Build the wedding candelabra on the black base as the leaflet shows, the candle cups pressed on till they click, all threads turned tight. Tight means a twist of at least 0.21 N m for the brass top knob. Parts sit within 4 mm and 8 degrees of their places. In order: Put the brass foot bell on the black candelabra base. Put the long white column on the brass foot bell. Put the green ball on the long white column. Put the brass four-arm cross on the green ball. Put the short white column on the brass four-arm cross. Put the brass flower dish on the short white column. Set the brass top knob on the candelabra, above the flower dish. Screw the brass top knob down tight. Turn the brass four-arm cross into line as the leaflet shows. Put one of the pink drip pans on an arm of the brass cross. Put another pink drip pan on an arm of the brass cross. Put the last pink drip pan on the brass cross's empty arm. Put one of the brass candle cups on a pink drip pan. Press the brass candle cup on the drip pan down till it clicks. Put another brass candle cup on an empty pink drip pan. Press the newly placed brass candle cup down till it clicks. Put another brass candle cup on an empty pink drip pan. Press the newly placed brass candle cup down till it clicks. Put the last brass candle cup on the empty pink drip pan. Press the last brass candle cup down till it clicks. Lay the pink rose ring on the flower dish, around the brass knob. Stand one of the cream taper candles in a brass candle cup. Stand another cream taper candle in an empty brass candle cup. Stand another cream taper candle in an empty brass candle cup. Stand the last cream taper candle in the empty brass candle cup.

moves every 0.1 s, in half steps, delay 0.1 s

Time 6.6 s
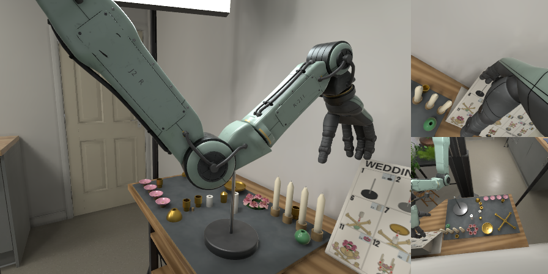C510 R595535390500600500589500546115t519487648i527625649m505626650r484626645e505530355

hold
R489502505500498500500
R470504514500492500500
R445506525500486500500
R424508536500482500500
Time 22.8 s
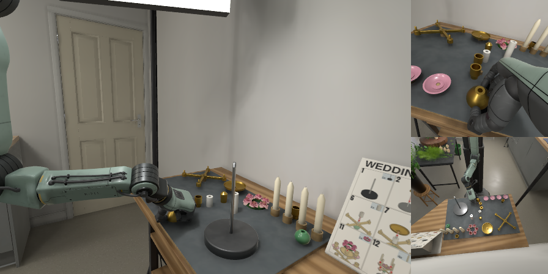C510 R480603422481591537589500546031t521522631i522590631m508552589r487549580e382547366

Rt500499502i501495500m500500501
R497510504t499502501i500496499m500500501r500500499
Rt499509500i501491497m500500498r500500497
Rt500515498i502486495m500500496r500500496
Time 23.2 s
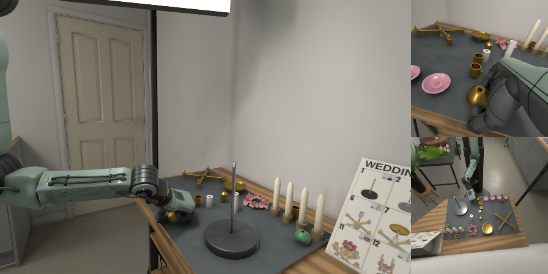C510 R480604422481591538589499546030t522522631i522588631m508552588r487549580e382547366

Rt500517497
Rt501517495i503485494m500500496r500500497
Rm500500496r500500497
Rm500500496r500500497
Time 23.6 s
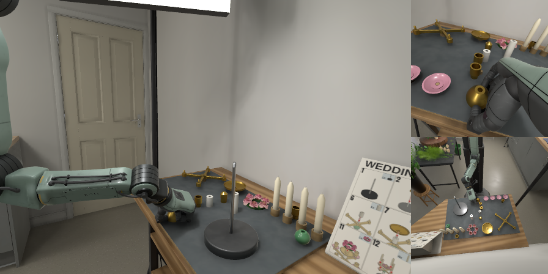C510 R480604422481591537589500546030t522522631i522588631m508553584r487549575e383547366

Rm500500496r500501497
R497494504m500500496r500501497
R498472502
R507446493500500500500m500501497r500501497
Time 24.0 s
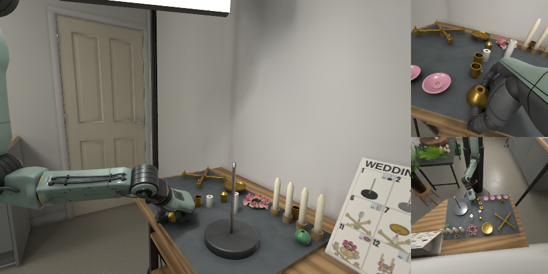C510 R480604422481591537589500546029t520522630i522588631m508553579r487550571e382547366

R520430479
R532420466
R543416456r500501498
R546416452
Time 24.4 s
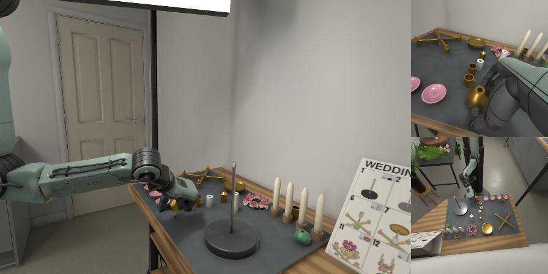C510 R484590418481591537589500546030t520522631i523588631m508554576r487551569e385547367

R546418452
R544416452
R544414452
R546414452
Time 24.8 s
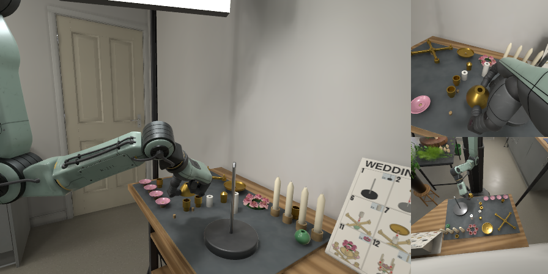C510 R493572408481591538589500546030t520522631i523588631m508554576r487551567e397546367

R546416452
R546416452t504516496i502484495
R545416454
R549420455
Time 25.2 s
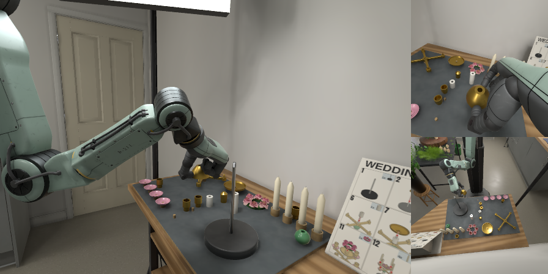C510 R503553397481591538589500546030t521522631i523588631m508554576r487551567e414544365

R557428456
R574454464
R591486474
R585504483
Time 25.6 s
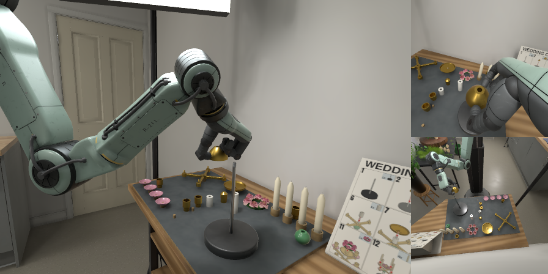C510 R516539388481591537589500546030t522522631i522588631m508554576r487551567e432537360

R563510490
R534508496
R510504499
hold
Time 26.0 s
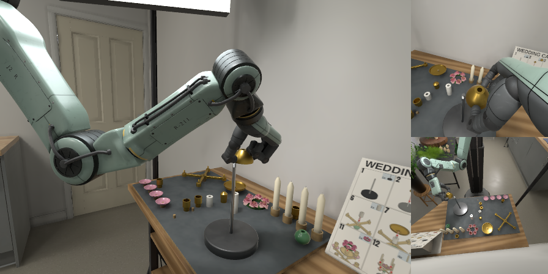C510 R531540385480590538589501546030t522522631i522588631m508554576r487551567e443531358

hold
R500500500
hold
R497500504
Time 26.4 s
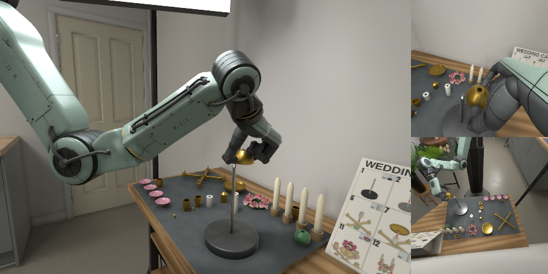C510 R531540385481591537589500546030t522522631i522588631m508554576r487551567e442531358

R488500520
R482502533
R481506539
R484510534
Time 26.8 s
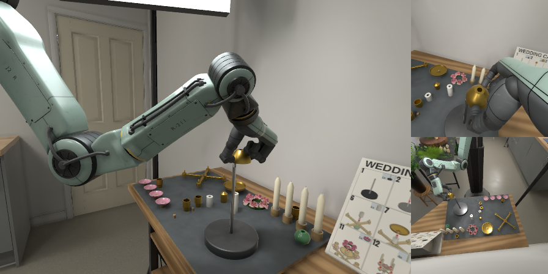C510 R529541389481591537589500546030t522522631i522588631m508554576r487551567e440532360

R490520517
R499530504
R500546498t502517494
R500560500
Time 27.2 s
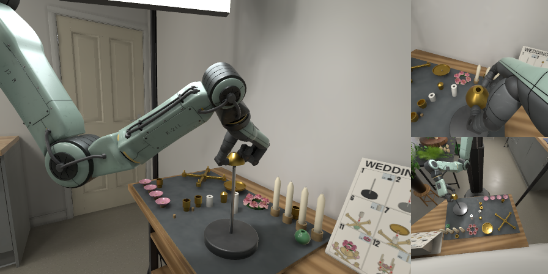C510 R526545394481591537589500546030t522522631i522587631m508554576r487551567e437534362

R500574502
R499582504
R499584504
R500584502
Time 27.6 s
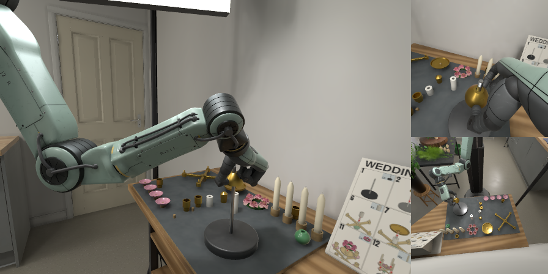C510 R526560393480591538589500546029t521523630i522587631m508554576r487551567e432537362

R500584502
R501584504
R499584504
R499582504
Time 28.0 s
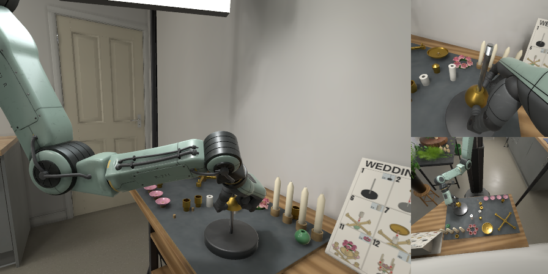C510 R527579393480590538589500546029t521523630i522587631m508554576r487551567e428539363

R501572504
R501558504
R500542502
R500528502
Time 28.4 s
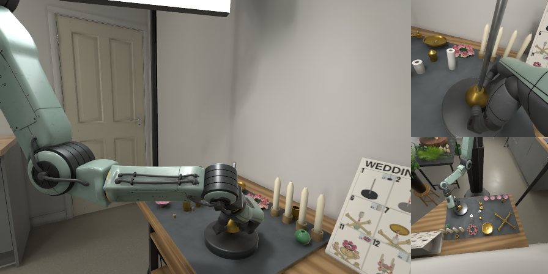C510 R526594393480590538589500546029t521523630i522587631m508554576r487551567e428539363

R501514504
hold
hold
Rt502511497i501491497
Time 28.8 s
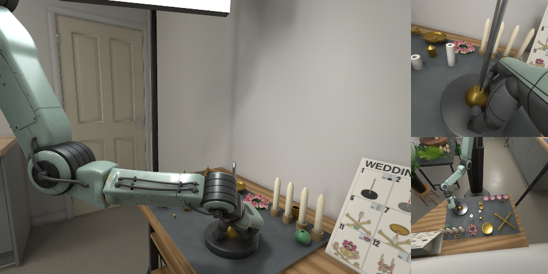C510 R526598393481591538589500546029t521523630i522587631m508554576r487551567e428539363

R501502504t500503499i500498499
Rt500500501i500501500
Rt499499502
R501498504t498498503i500501500
R498498502t499498503i500502500
R498500502t498496508i499504502
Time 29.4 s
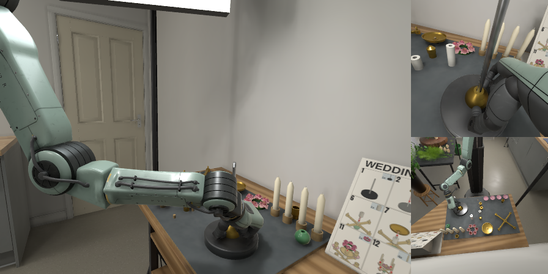C510 R527597393481591537589500546031t519521632i522588631m508554576r487551567e428539363

Rt498492512i498507509m500499505r500498505
Rt499493510i498506509m500500507r500498506
Rt499494505m500501508r500499508
R494514503t498494501m500500507r500499507
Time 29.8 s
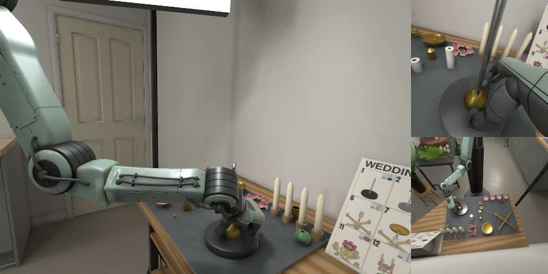C510 R527595393481591537589500546034t519522641i520596640m508553581r487549572e429538363

R494498501t496495500m500499506r500499506
R496476499t496495499m500499505
R501460494t499496499
R503456492t503498500r500500501
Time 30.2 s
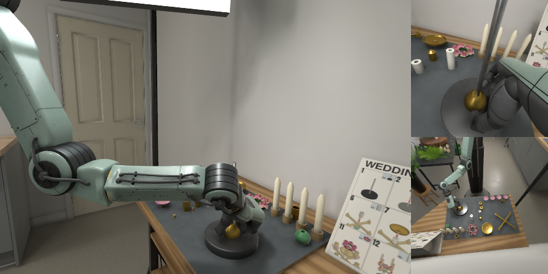C510 R527592393480591537589500546038t516517641i520596640m508553589r487548579e428539363

R503472494t504499500
Rt503501498
Rt501501498
hold
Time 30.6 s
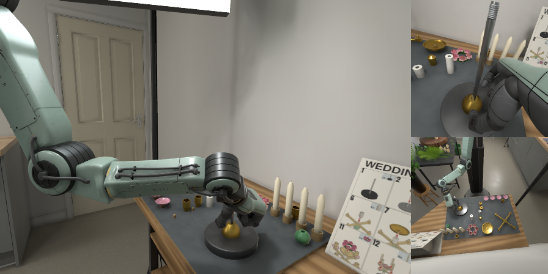C510 R527587392481591537589500546039t520516639i520596640m508553590r487548580e428539362

hold
Rt500497502i499504503
Rt502489507i499513508
Rt501480510i500519509
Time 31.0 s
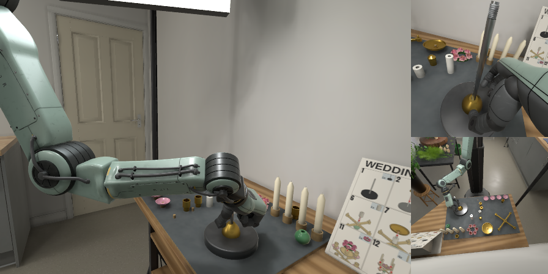C510 R527587392481591537589500546042t520515640i519599642m508553590r487548580e428538362

Rt494476506i501520505
Rt499484502i501511501
Rt500491499i500508499
hold
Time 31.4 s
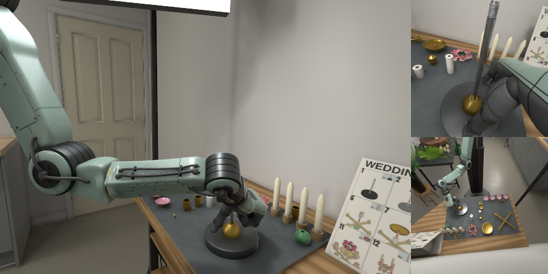C510 R527587392481591537589500546078t518489648i520621649m508553590r487548580e428538362

hold
hold
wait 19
R500484502500502500500t500501500i500493501
R500464502500504500500t500504501i500490501
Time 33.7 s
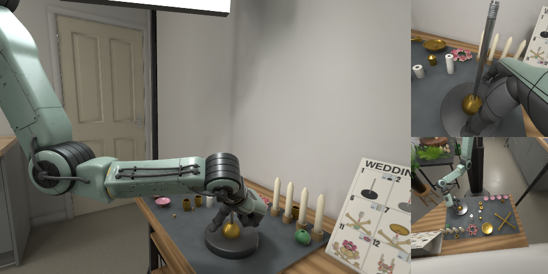C510 R527587392481591537589500546082t519487648i519625648m508553590r487548580e428538362

R501444504500504500500t500508501i500488501
R502430504502506502500t500510501i500490501
R502420504502508502500t500511500i500490500
R502418504502508500500t500510500i500489500
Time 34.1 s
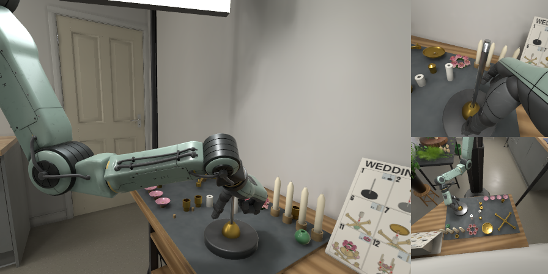C510 R528575392482590539591500542067t520496649i519611650m508553590r487548580e428539363

R502418504502506500500t500510500i500489500
R502418504500506502500t500511500i500489500
R504416503500508502500t500511500i500489500
R505418509502510502500t500510500i500495500
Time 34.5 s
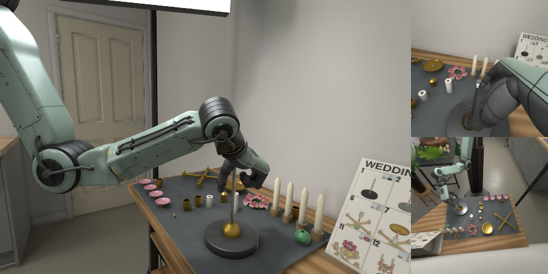C510 R528557393484590540593500537047t520508649i519597650m508553590r487548580e431537363

R508430527504512501500t500510500i500495500
R514446547504516501500t500499500i500499500
R516474564502520502500t500504499i501491499m500500499r500500499
R518500574502522502500t500500499i500499500m500499500r500500501
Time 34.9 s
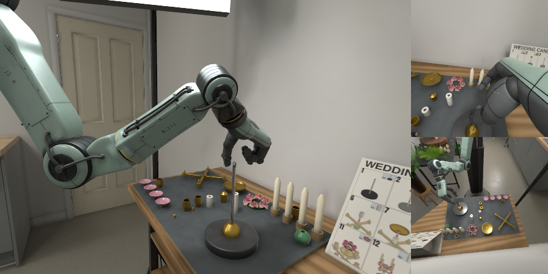C510 R531541399488589544596500527033t520519649i520590650m508553590r487548580e435535365

R513526573504518499500t500505500i500499500m500500501r500500501
R508544565502512500500t500504500m500500501
R503558556502506500500
R502568548t501508499i501490499m500500498r500500498
